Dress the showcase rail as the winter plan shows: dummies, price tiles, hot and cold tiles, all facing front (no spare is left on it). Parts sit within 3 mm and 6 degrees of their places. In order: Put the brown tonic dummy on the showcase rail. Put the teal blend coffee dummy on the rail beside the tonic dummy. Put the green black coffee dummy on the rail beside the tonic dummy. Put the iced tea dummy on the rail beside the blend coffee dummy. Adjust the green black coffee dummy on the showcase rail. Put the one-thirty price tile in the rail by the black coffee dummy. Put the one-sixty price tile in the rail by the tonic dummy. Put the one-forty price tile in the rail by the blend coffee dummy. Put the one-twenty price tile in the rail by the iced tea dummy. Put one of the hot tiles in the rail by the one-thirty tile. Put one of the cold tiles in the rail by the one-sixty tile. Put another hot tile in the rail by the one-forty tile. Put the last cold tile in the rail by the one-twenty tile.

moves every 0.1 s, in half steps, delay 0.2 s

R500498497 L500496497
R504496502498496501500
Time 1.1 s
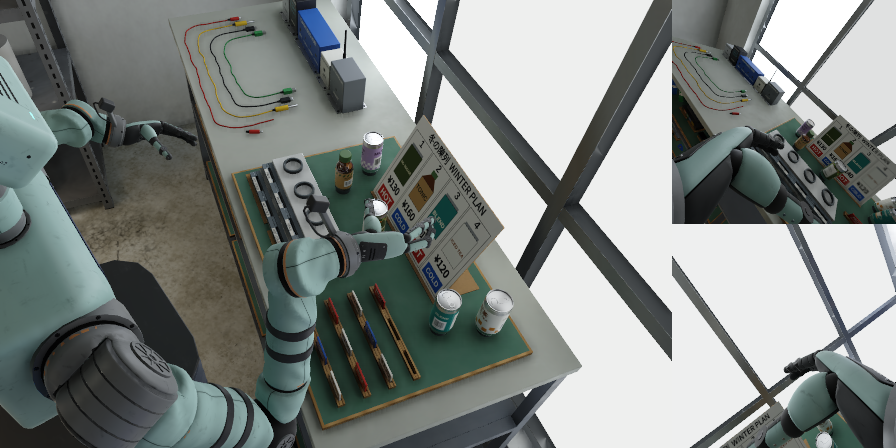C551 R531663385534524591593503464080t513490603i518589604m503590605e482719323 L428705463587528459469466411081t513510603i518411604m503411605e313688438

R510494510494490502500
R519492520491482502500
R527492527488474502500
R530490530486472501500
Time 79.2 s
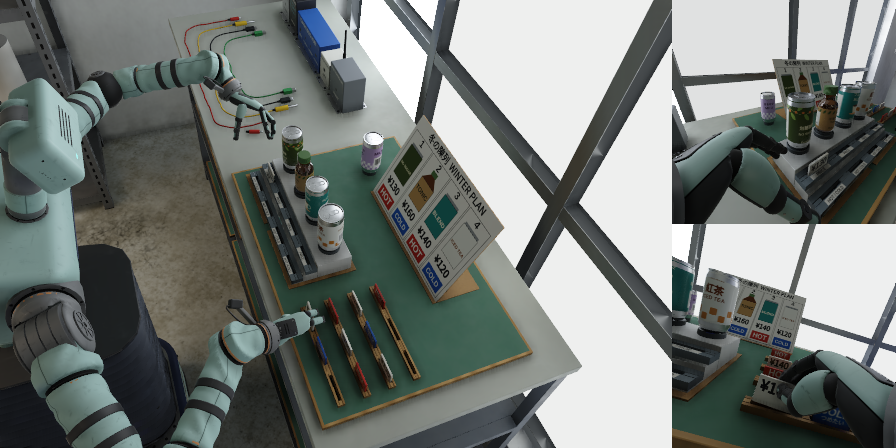C551 R495760396523579556594466508000t516550597i518560606m503559606e438733300 L458745518507571430400500490074t513505605i518420607m504416606e360731543

R478474593496500495500e561552587
R476482603496500495500e560560604
R473488605498498494500e552556613
R472490604496498493500e543548618
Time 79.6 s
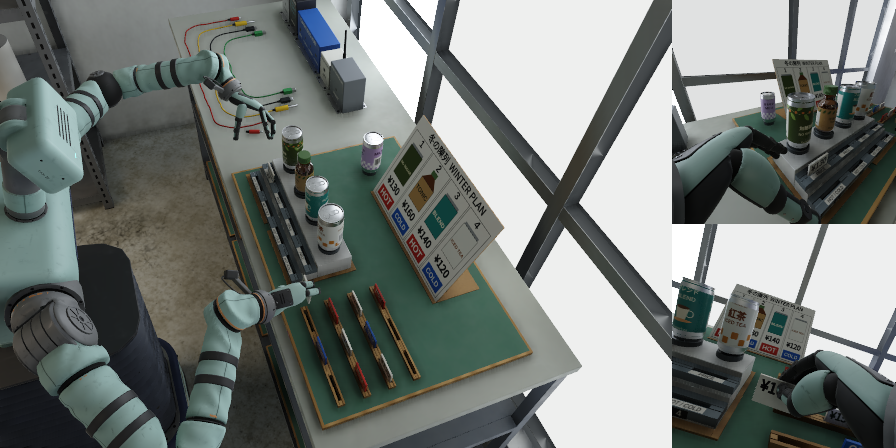C551 R492754411525580555593464509000t516550597i518560606m503559606e447739311 L458745518507571430400500490074t513505605i518420607m504416606e360731543

R473490603495498491500e534538620
R472488604496500493500e525528622
R469486601496500493500e516518619
R469486601495500491500e508510616
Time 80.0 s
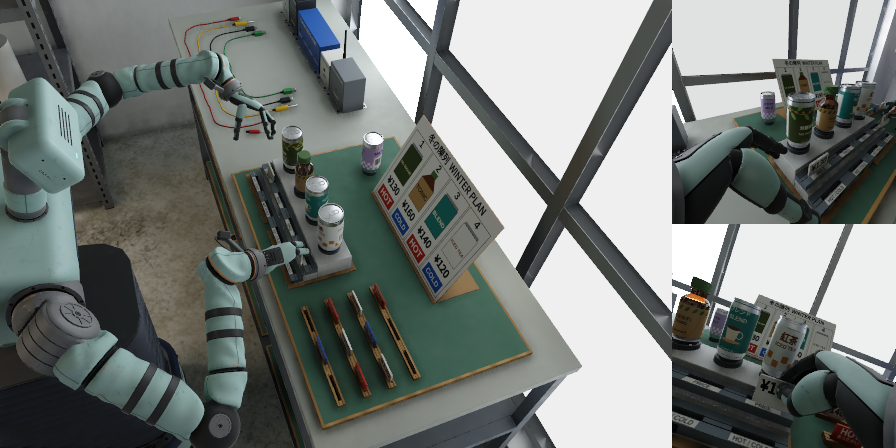C551 R487753434529580552591460512000t516550597i518560606m503559606e457750337 L459745519507571430400500490074t513505605i518420607m504416606e360731543

R469488601495498491500e499502612
R471492600496498493500e494494606
R474496591498500494500e491490593
R480500579499500493500e490488579
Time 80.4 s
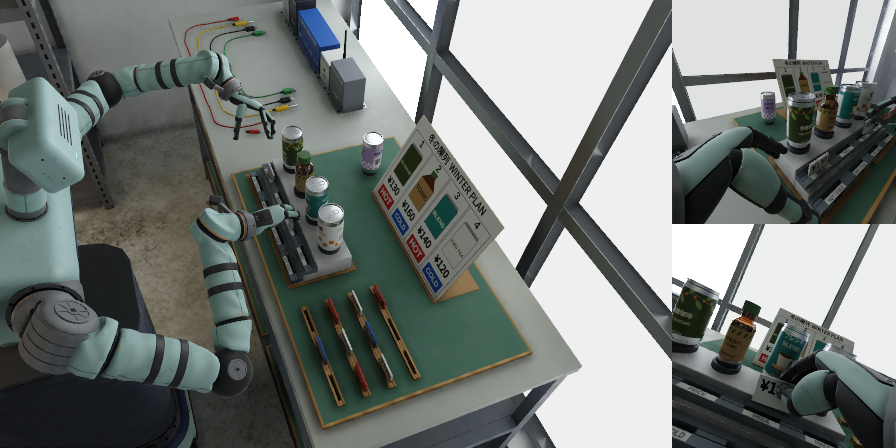C551 R480750460534580549588455514000t516550597i518560606m503559606e458752369 L458745519507571430400500490074t513505605i518420607m504416606e360731543

R486508556499500493500e491490552
R494514531
R499508511
R500500503500498500500
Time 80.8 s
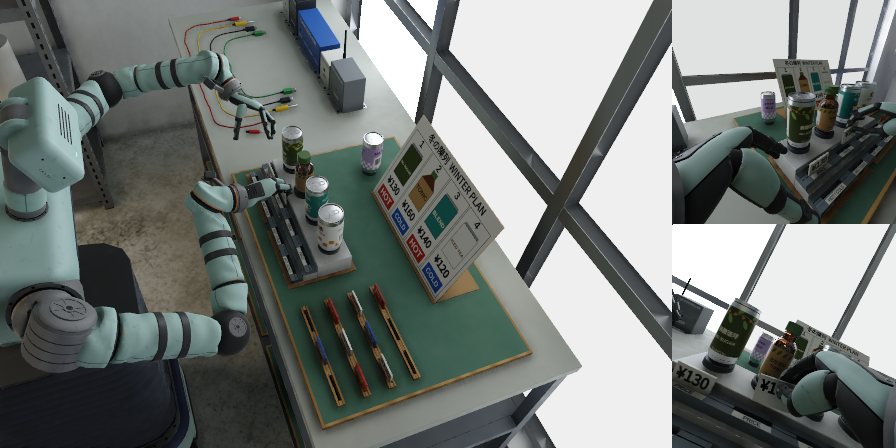C551 R476751475538580547586451514000t516550597i518560606m503559606e456751381 L458745519507571430400500490074t513505605i518420607m504416606e360731543

hold
hold
R499496496
hold
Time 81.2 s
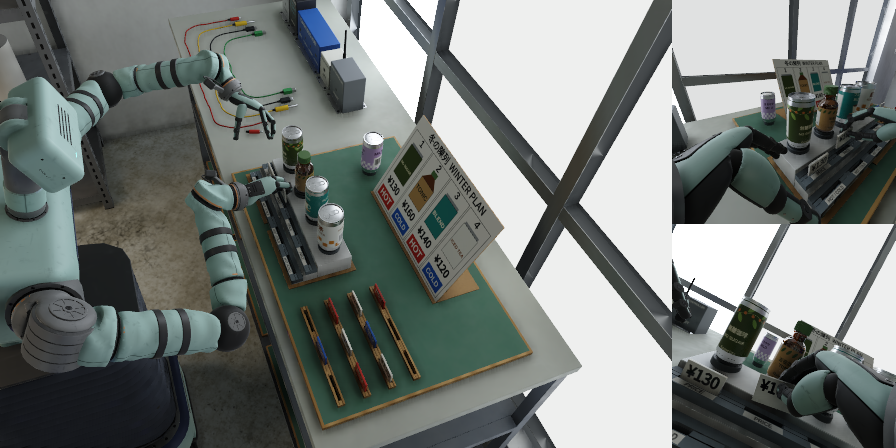C551 R476753477538580547586451515000t516550597i518560606m503559606e456750382 L458745519507571430400500490074t513505605i518420607m504416606e360731543

R499500496500496500500
R496506495498490501500
R495508494497488503500
R498508494498494501500
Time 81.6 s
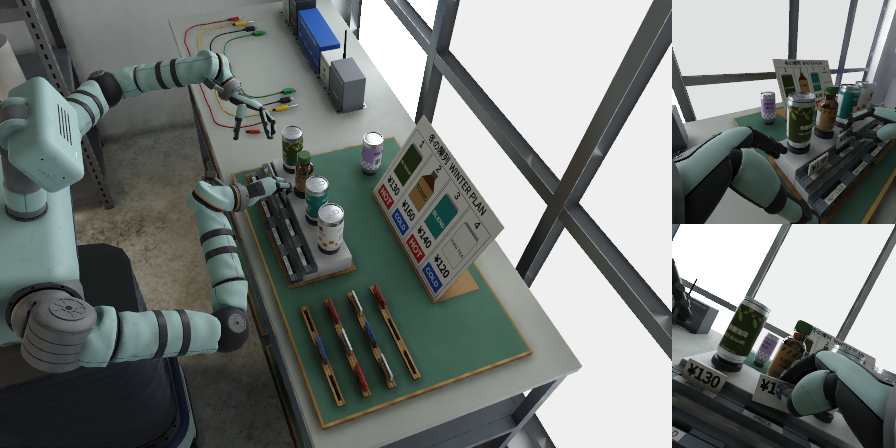C551 R476753477536580548585451517000t516550597i518560606m503559606e456750382 L458745519507571430400500490074t513505605i518420607m504416606e360731543

R497506497
R497506500503500500500
R497508500507500502500
R500510497512500505500
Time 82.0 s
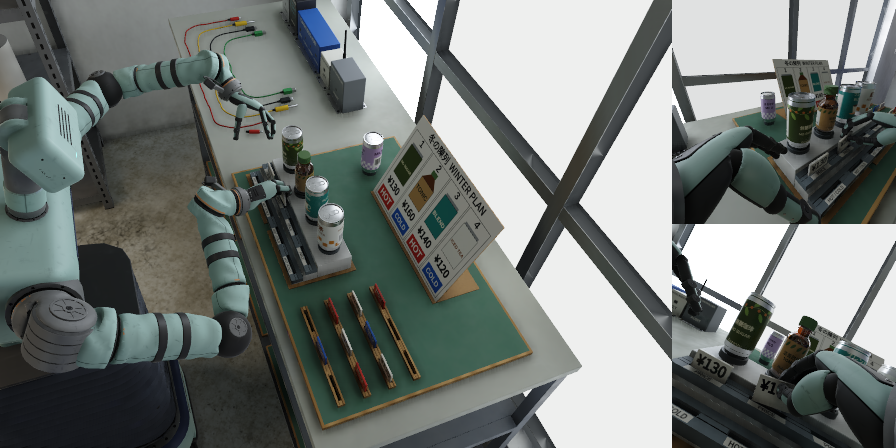C551 R476756477534581549585452521000t516550597i518560606m503559606e457750379 L458745519507571430400500490074t513505605i518420607m504416606e360731543

R502508493518500509500
R501504492519500510500e501508479
R501500492516500507500
R499498496
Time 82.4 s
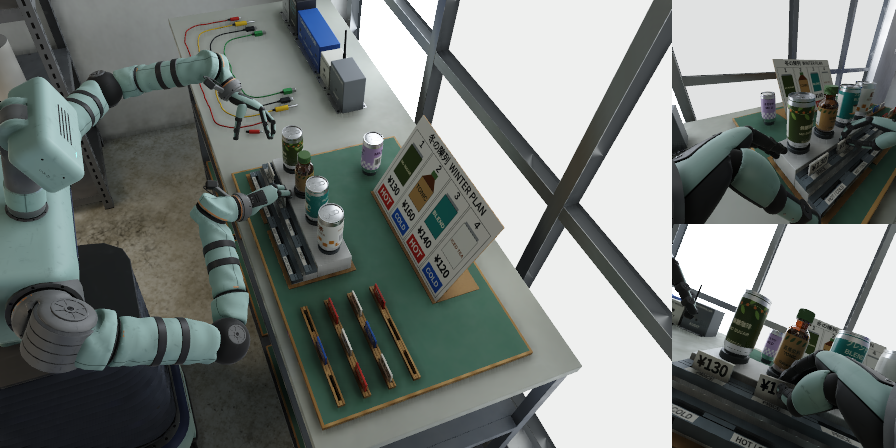C551 R476758476530577557587454516000t516550597i518560606m503559605e456753377 L458745519507571430400500490074t513505605i518420607m504416606e360731543

hold
hold
hold
hold
hold
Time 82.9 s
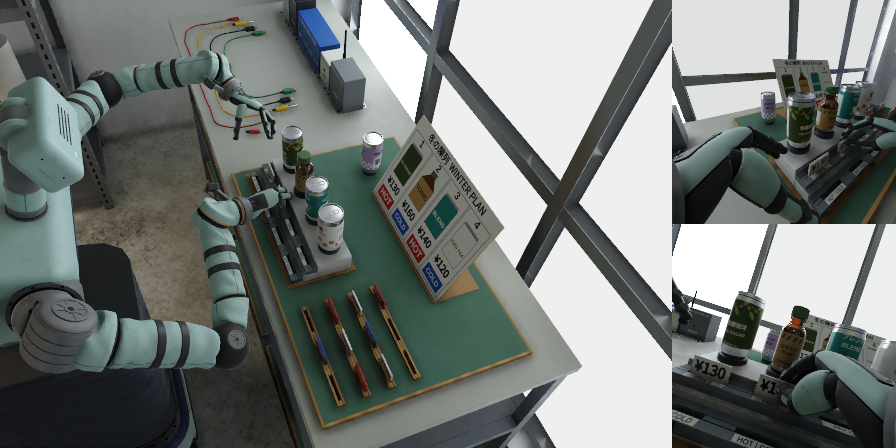C551 R476758476528574561588455514000t516550597i518560606m503559605e456754375 L458745519507571430400500490074t513505605i518420607m504416606e360731543

R501496494
hold
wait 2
Rt498492504i500499500m500502499
Ri500499500
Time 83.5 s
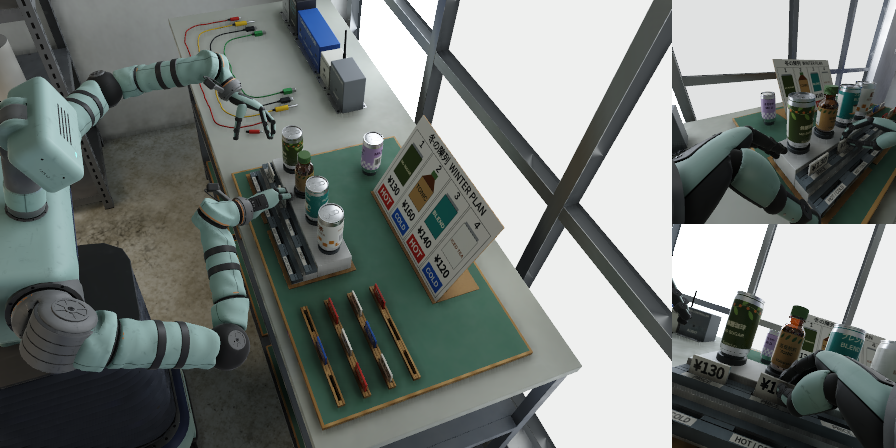C551 R476758476528574561588455514000t516550597i518560606m503559605e456754374 L458745519507571430400500490074t513505605i518420607m504416606e360731543

Rt498492504i500499500m500502499
Rt498492503i500501500m500501500
Rt499497502i500501500m500500501
Rt500500501m500499501
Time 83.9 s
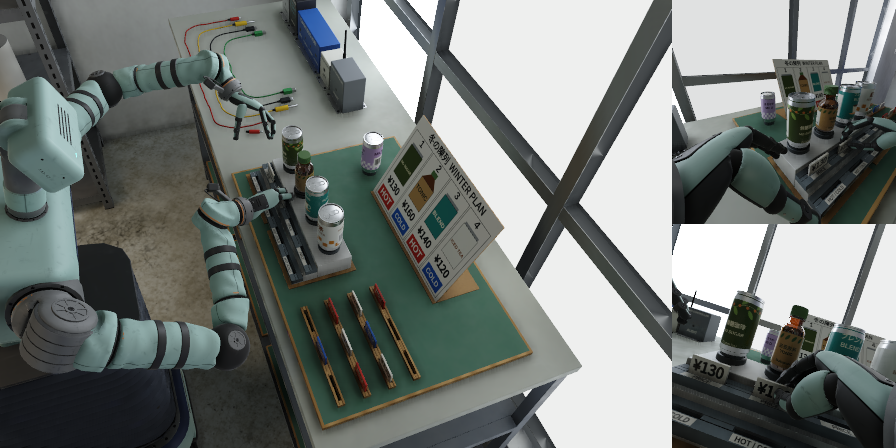C551 R476758476528574561588455514005t514542601i518560606m503561604e456754374 L458745519507571430400500490074t513505605i518420607m504416606e360731543

Rt501502500
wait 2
R500492497
R500486497
R501478494
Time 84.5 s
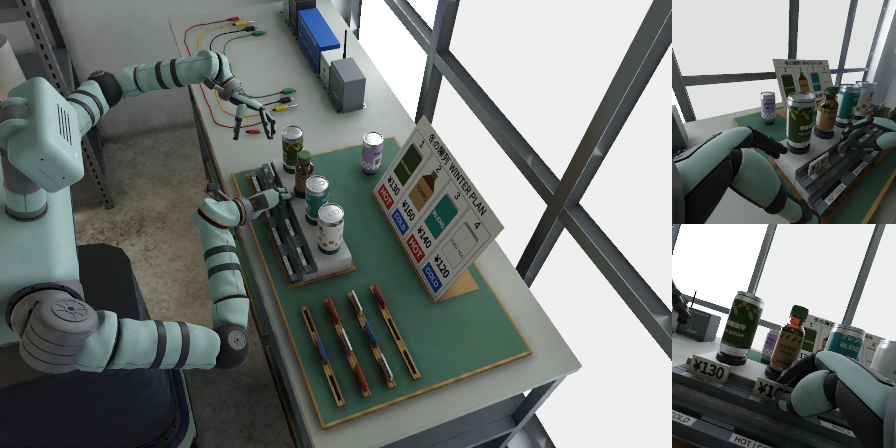C551 R476758476528574561588455514007t514541602i518561606m503560605e456754374 L458745519507571430400500490074t513505605i518420607m504416606e360731543

R503472487
R507470468501500502500
R515472446500502503500e516490456
R523482424500502503500e516490432
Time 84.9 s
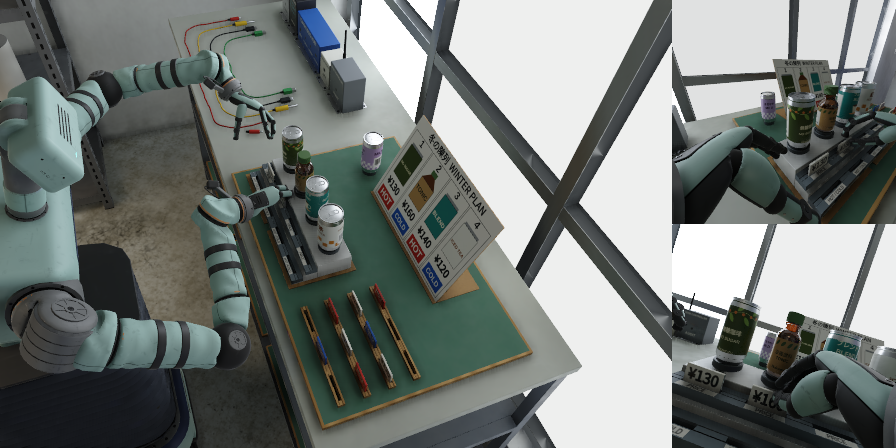C551 R477755475528574561588455514007t514541602i518561606m503560605e457753374 L458745519507571430400500490074t513505605i518420607m504416606e360731543

R530488408499502506500e512490415
R531492402499504506500e508488406
R533496402499504506500e501482403
R537500404e495478400
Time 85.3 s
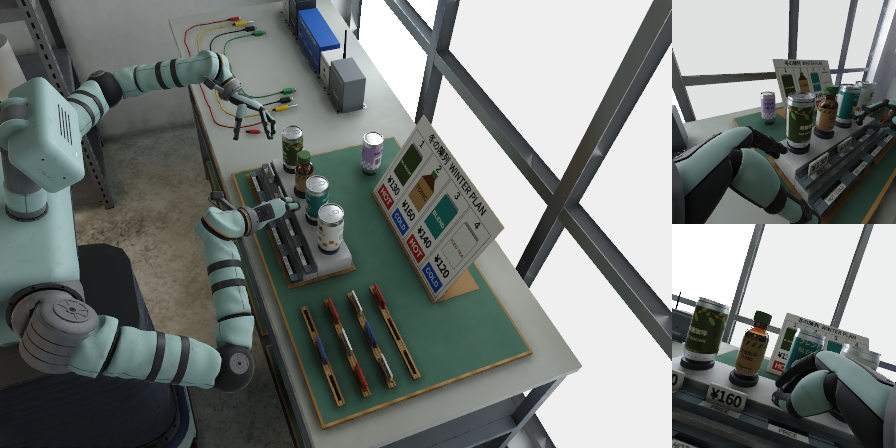C551 R482751459527575560590458513007t514541602i518561606m503560605e460751359 L458745519507571430400500490074t513505605i518420607m504416606e360731543

R540500404501502504500e490472400
R544502406499504506500e485468406
R550502410499504506500e480462413
R558504416501504504500e477460423
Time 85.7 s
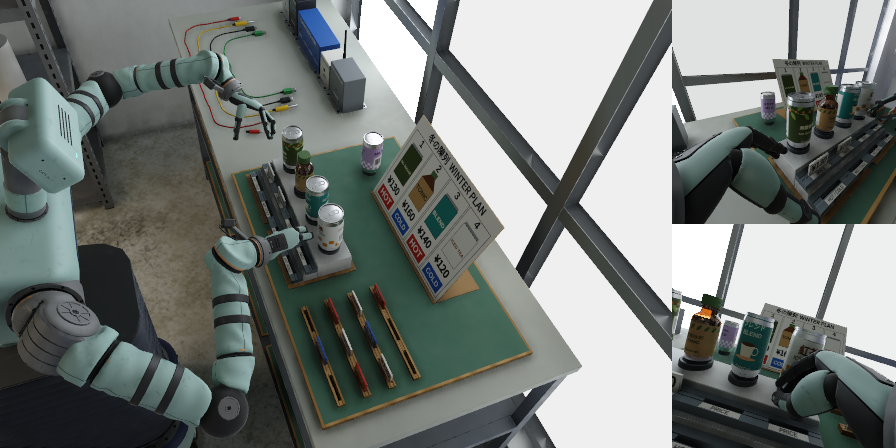C551 R490751439525576560591461511007t514541602i518561606m503560605e459746337 L458745519507571430400500490074t513505605i518420607m504416606e360731543

R564506421501502504500
R568508425501502504500
R572512430
R568512438500502503500
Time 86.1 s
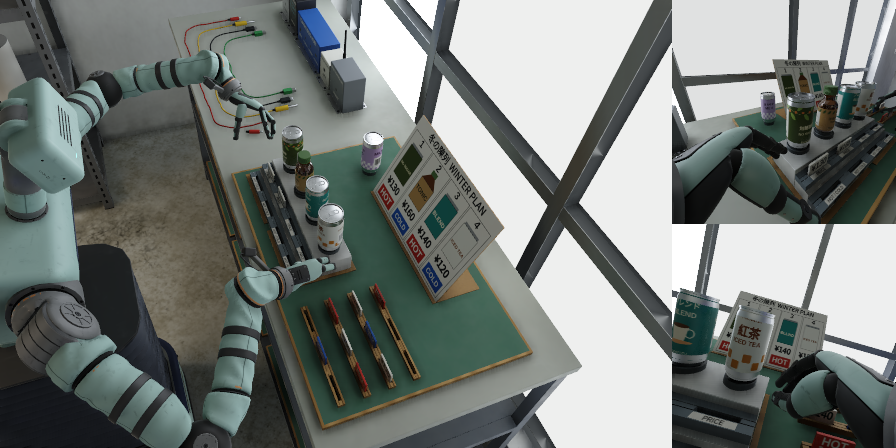C551 R502752420523577560593464509007t514541602i518561606m503560605e454737319 L458745519507571430400500490074t513505605i518420607m504416606e360731543

R562512446500502503500
R548512460501502502500
R532510476
R514506489500502500500
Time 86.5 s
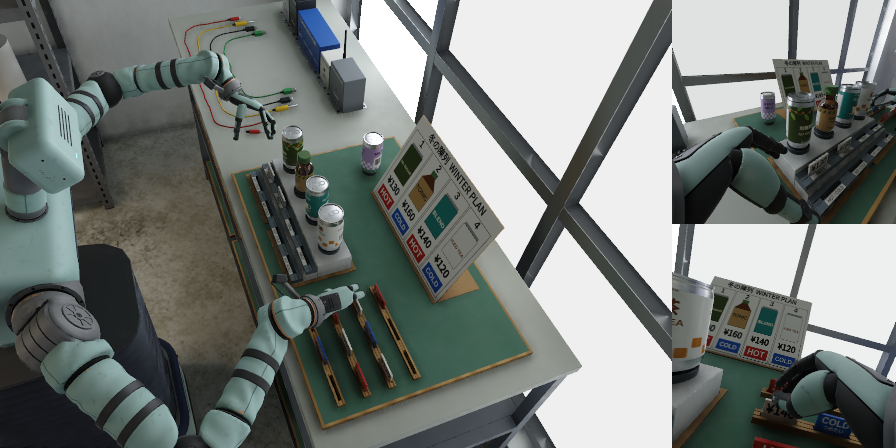C551 R518756406522577559594467508007t514541602i518561606m503560605e451732312 L458745519507571430400500490074t513505605i518420607m504416606e360731543

R502500496
hold
hold
hold
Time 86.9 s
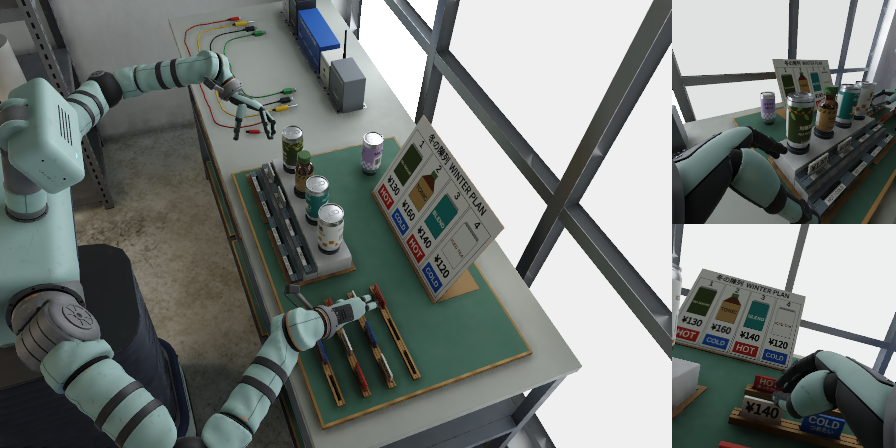C551 R522758403522577560594467507007t514541602i518561606m503560605e450732312 L458745518507571430400500490074t513505605i518420607m504416606e360731543

hold
R497496503
hold
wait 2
R498514504
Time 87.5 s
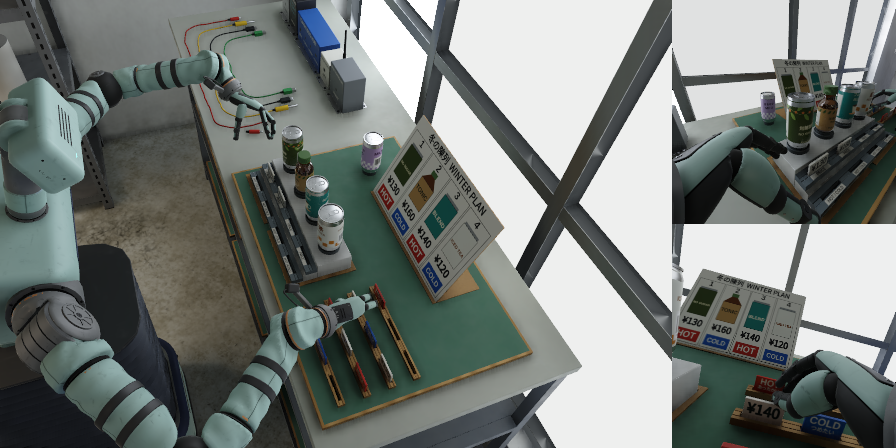C551 R522758403522577559594467507007t514541602i518561606m503560605e450732312 L458745519507571430400500490074t513505605i518420607m504416606e360731543

R496530508
R495530509
R494522505
R496510501
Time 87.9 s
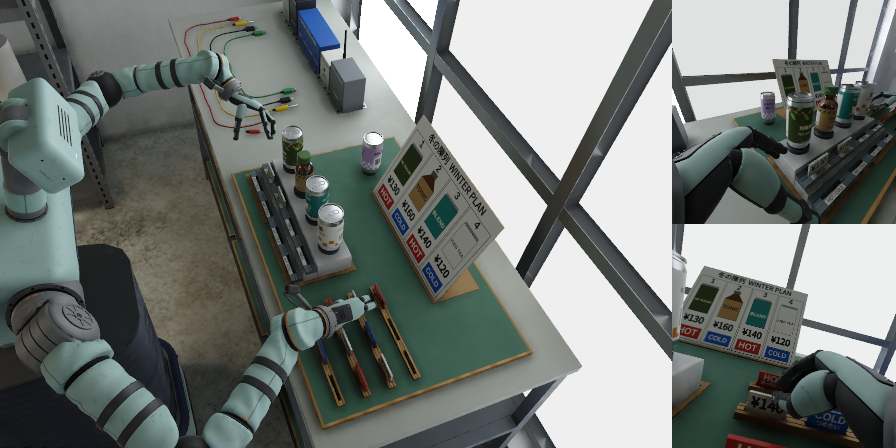C551 R522762405522577559594467507007t514541602i518561606m503560605e450736314 L458745519507571430400500490074t513505605i518420607m504416606e360731543

Re505496503
hold
hold
Rt501508496i500497500m500499500
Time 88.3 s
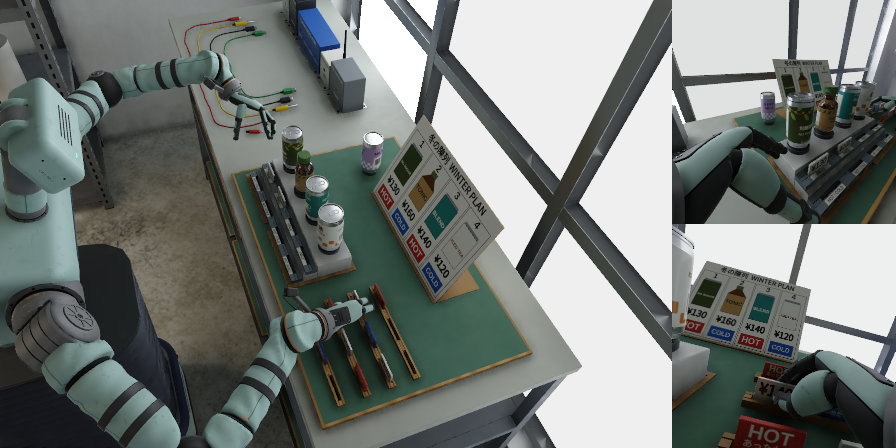C551 R521765405522577560594467507007t514541602i518561606m503560605e450737314 L458745518507571430400500490074t513505605i518420607m504416606e360731543

hold
Rt502508496i499497500
Rt502508495i499496499
Rt502508495i499495499
